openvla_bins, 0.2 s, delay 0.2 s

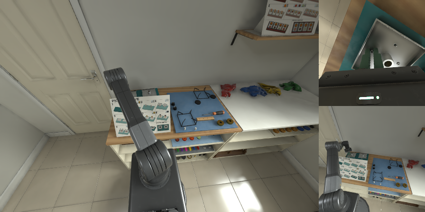R -343 -107 1056, -1 69 72, 72 -50 49, 8. Base. Head -6 46. Camera 759, 0 -69 -72

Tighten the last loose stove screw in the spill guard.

128 128 128 128 128 128 52 128 128 128 128 128
